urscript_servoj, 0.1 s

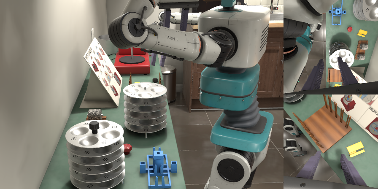R joints 77 59 -76 68 -75 87 -60, 521 -376 944, 0 39 -92, 92 -36 -15, 60. L joints 114 55 -42 132 -37 111 -134, 205 191 1232, 16 -20 -97, 80 61 0, 42. Torso joints 398. Base. Camera -220 1264 1495, 42 -82 -38, -89 -45 -2
servoj([1.3363, 1.0301, -1.3238, 1.1811, -1.3044, 1.5175, -1.0441]) # right
rq_move(136) # right
servoj([1.9936, 0.9553, -0.7333, 2.3064, -0.6514, 1.9354, -2.3401]) # left
rq_move(172) # left
set_torso([0.398])
set_base([0.000, 0.000, 0.0000])

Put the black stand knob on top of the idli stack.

servoj([1.3551, 0.9486, -1.3901, 1.1102, -1.5065, 1.4798, -1.1681]) # right
